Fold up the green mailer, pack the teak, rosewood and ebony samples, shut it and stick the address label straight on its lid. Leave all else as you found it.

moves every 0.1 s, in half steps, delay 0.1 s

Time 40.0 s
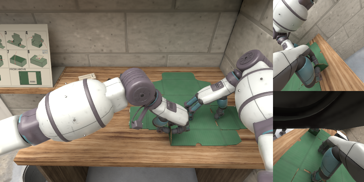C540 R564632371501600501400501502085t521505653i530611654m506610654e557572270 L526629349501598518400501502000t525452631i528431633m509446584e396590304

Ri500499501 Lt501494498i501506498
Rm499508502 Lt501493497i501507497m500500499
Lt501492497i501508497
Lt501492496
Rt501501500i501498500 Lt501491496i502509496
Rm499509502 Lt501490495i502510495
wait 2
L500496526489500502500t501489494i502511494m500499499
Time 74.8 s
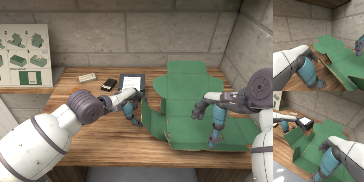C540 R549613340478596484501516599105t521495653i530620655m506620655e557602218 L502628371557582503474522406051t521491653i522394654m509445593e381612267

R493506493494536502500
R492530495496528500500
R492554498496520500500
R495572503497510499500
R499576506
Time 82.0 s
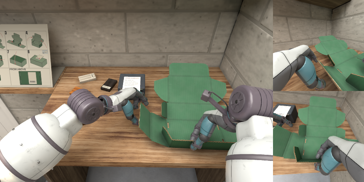C540 R545627335459588477534538586018t523540650i530573651m506584653e546608217 L502628371557582503474522406051t521491653i521393655m509445593e381612267

R495508484523484483500t500499500i500502500
R496508486524484482500
R497506492520488487500t501500500i500501500m500501500
R498506497512494492500i500501500
R501504502507498496500t501496500i500505500m500505499
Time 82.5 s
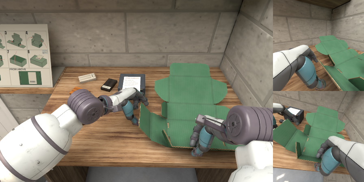C540 R544629333473596490527518595023t523538650i530575651m506586653e546610205 L502628371557582503474522406051t521491653i521393655m509445593e381612267

R503504505503500498500t500498500i500501500m500502500
R503502505502502499500t500495500i500503500m500504500
R502502503502502499500t500498500i500501500m500501500
R502502503502502499500t500495500i500504501m500504500
R502502503502502499500t500499500i500501500m500499500
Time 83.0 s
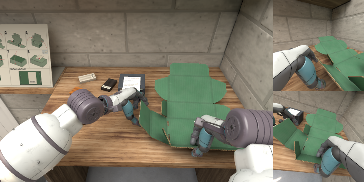C540 R545629334474596493528515595033t523532650i530580651m506591653e545610204 L502628371557582503475522406051t521491653i521393655m509445593e381612267

R502500506503502498500t500496500i500503500m500502500
R503500505503502498500t500498501i500503501m500500501
R503502505t499494501i500507501m500504500
R502502503501502497500t499497502i500506502m500501501
R502502503502502496500t499494501i500508501m500504500
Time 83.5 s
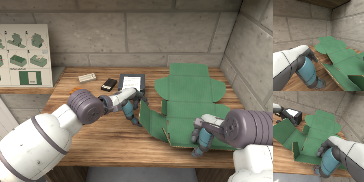C540 R546629335476597495530512595044t522526652i530587652m506594653e545611205 L502628371557582503475522406051t521491653i521393655m509445593e381612267

R502502503t499497501i500505501m500501500
R503504505498502501500t500495500i500507501m500505500
R503508508492504505500t500499501i500503501m500501501
R504516510480504510500t500495501i500506501m500505501
R505522511474502514500t500498501i500502501m500502501
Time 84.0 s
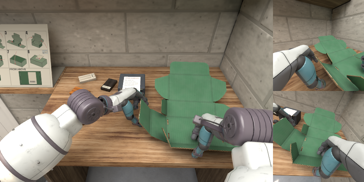C540 R546630337473596491532518593056t522519653i530595654m506596653e545610209 L502628371557582503475522406051t521491653i521393655m509445593e381612267

R504520507479502511500t500495500i500505500m499507501
R502520503487502506500t500499500i500502500m499507503
R500520500493504504500t499496500i500505500m499513504
R500518500493504504500t499499500i500504500m499512504
R502518503490504506500t500496500i500509500m499518504
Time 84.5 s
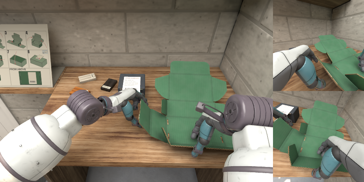C540 R547630338469593483533527590063t521513654i530598654m506594651e546609215 L502628370557582503475522406051t521491653i521393655m509445593e381612267

R503518508485506510500t500499499i500506500
R504516510483508511500t500497499i500511500m498523504
R504516510481508512500t501501500i499510501
R504516510483506511500t501499500i499512500m498526504
R503518512483508511500t501503500m498526504
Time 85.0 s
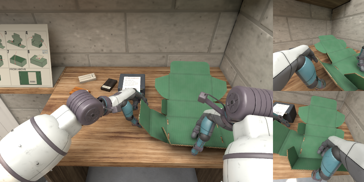C540 R547629339462590476536537586067t521510653i530599654m506595652e546607221 L502628370557582503475522406051t521491653i521393655m509445593e381612267

R506520513484510512500i500511500m499529504
R506520513486508511500i500511500m499531503
R505522511489506509500t501503500m499533503
R503524508492502505500t501503501m499534503
Ri501510500m499536503
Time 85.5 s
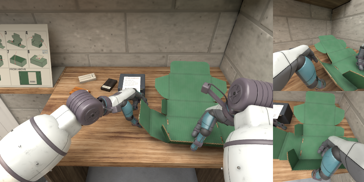C540 R547628340456585472539546580067t521512653i529602654m506596653e546606227 L502628370557582503475522406051t521491653i521393655m509445593e381612267

Rt501503501m499537502
Rm499538501
Rm499538500
Rt501501500i500504500m499522502
R500520504499498503500i500501500m500506502
R498512501503498501500t501506500i500497500m500501501
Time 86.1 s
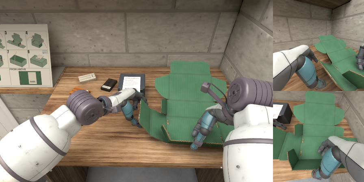C540 R547628340457586473539545580067t521512654i530603655m506596654e546606227 L502628370557582503475522406051t521491653i521393655m509445593e381612267

R495504496504498500500t501516499i500491500m500497500
R491496494506498498500t502527496i500485498m500495499
R489494490508496497500t502527495i500485498m500493498
R487494491508492497500t501520496i500486498m500488498
R487502491506490498500t500509499i500493500m500489500
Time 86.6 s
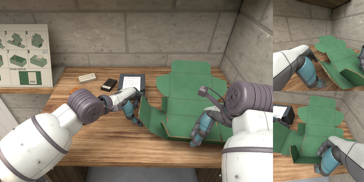C540 R545626339460589478538538584029t523539650i530585653m506591653e545608222 L502627371557582504475522406051t521491653i521393655m509445593e381612267

R486508490504490500500t500500501i500499500m500493500
R488508484504492500500t500495501i500504501m500498500
R488506477504494500500t499490502i500507501m500503500
R490504469t499487502i500508501m500506501
R489504464t499492502i500503501m500503501
